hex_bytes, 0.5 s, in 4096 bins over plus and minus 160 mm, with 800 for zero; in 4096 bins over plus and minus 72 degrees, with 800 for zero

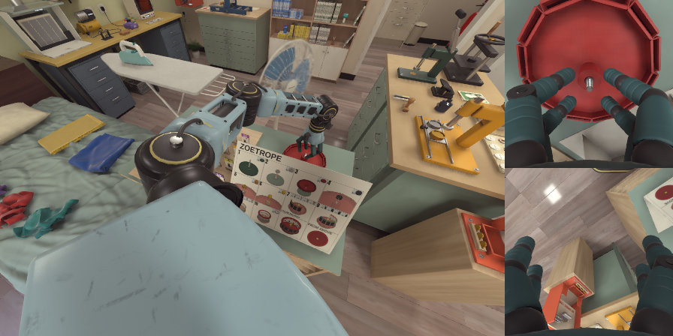R 423 267 -68, 0 100 0, -52 0 85, 112, tips 19 -66 131, 19 66 131, -19 66 131, -19 -66 131. L 241 565 499, -1 100 -1, 50 0 -87, 29, tips 18 23 131, 19 -22 131, -19 -23 131, -19 23 131. Base. Head 59 54. Camera 670, 0 81 59, 100 0 0

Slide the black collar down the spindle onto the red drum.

8017FC8008008008000008008008008008008008008008008008008004905716837FC7FE6B2B3E800800800800800800800800800800800800800800800800800
